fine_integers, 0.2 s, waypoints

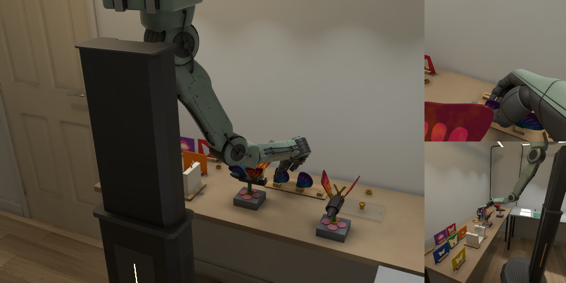R 673 -108 86, 7 44 -89, 100 -3 7, 20, tips 20 37 148, 31 75 149, 9 76 149, -14 48 80. Base. Camera -949 -669 1015, 80 43 -42, 46 -89 -4
67284,-10831,8560,-20063,-19773,-5443,2003,1997,3656,14843,3069,7536,14948,859,7602,14923,-1353,4811,7978,0,0,0

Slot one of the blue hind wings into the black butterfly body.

67294,-10842,7846,-20104,-19775,-5440,2023,1995,3665,14843,3072,7540,14946,857,7607,14920,-1352,4810,7988,2,0,-4
